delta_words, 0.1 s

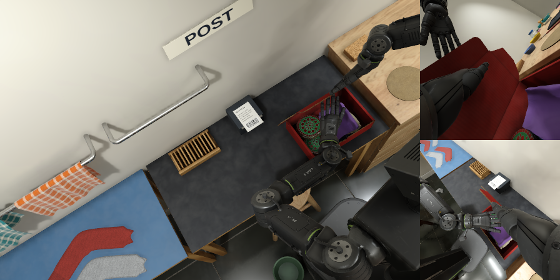R 250 1160 547, 15 67 -73, -73 57 37, 26, tips 47 87 62, 23 121 81, 4 131 83, -15 124 79, -34 105 70. L 188 1351 570, -5 73 69, -23 66 -71, 24, tips 46 -87 62, 22 -118 85, 4 -129 85, -13 -121 83, -33 -103 72. Base. Camera 1502, -18 92 35, 98 19 0

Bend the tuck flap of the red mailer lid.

R right 4 down 6 near 6 tipnear 1 close 1t500500500i500499501m500498503r500498503l500500501 L left 1 away 2 tipaway 0 close 1t500500500i500498497m500500500r496499498
